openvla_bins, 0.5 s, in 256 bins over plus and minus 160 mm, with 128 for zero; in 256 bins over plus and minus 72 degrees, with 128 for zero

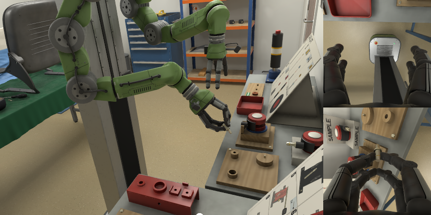R 223 56 888, 74 68 -2, -61 68 41, 3, tips 19 -7 146, 18 11 146, -18 3 145, -18 -6 145. L 227 -116 1037, 11 90 43, -42 43 -80, 126, tips 18 74 147, 18 -74 147, -18 -74 147, -18 74 147. Base. Camera 536, -11 -90 -43

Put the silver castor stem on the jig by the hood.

129 130 147 71 91 122 0 128 128 128 128 128 128 128 128 128 128 128 128 128 128 128 128 128 128 255 128 128 128 128 128 128 128 128 128 128 128 128 128 128 128
